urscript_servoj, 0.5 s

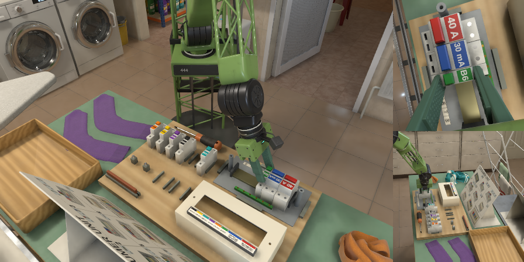R joints -10 41 104 45 24 95, 896 220 87, 24 34 -91, 82 -57 0, 43. Torso joints 581. Base. Camera 1437 63 720, -75 -5 -66, -4 100 -3
servoj([-0.1745, 0.7115, 1.8089, 0.7937, 0.4273, 1.6584])
rq_move(148)
set_torso([0.581])
set_base([0.000, 0.000, 0.0000])

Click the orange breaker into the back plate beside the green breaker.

rq_move(114)
set_base([0.000, 0.000, 0.0001])
